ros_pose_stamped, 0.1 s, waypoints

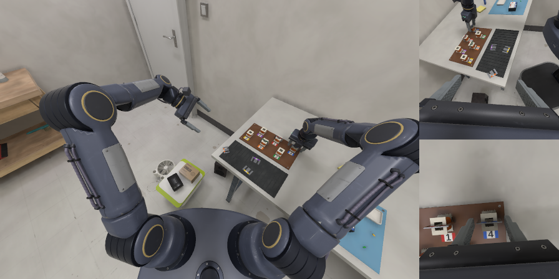R 537 -451 37, 20 -16 -97, -62 -78 0, 59. L 519 69 232, -8 -73 -67, -91 33 -25, 110. Camera 49 4 688, 61 4 -79, 7 -100 0
right_pose: {position: {x: 0.5372, y: -0.4507, z: 0.0373}, orientation: {x: 0.936, y: -0.326, z: 0.121, w: 0.042}}
right_gripper: {position: 0.0593}
left_pose: {position: {x: 0.5186, y: 0.0692, z: 0.2322}, orientation: {x: 0.483, y: -0.777, z: 0.318, w: 0.249}}
left_gripper: {position: 0.1100}

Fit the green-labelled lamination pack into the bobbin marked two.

right_pose: {position: {x: 0.5367, y: -0.4506, z: 0.0504}, orientation: {x: 0.935, y: -0.331, z: 0.122, w: 0.040}}
left_pose: {position: {x: 0.5183, y: 0.0689, z: 0.2320}, orientation: {x: 0.483, y: -0.777, z: 0.318, w: 0.249}}
